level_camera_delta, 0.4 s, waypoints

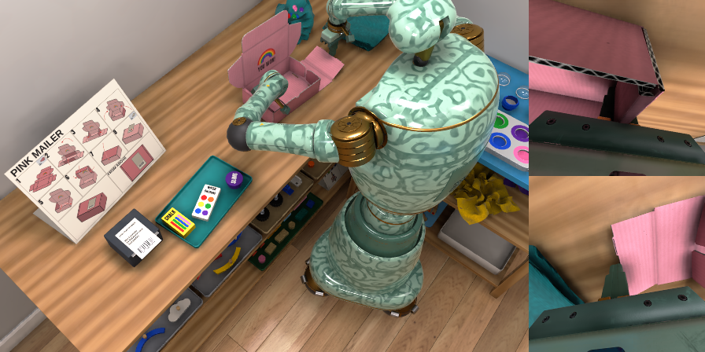R 263 1293 1402, 0 100 2, -73 1 -69, 0. L -32 1321 1146, -30 90 31, -72 -1 -69, 9. Base. Camera 1341, 0 84 54, 100 0 0

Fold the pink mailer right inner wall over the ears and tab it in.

R477474477499500501500 L501503501501500501498 B500500500
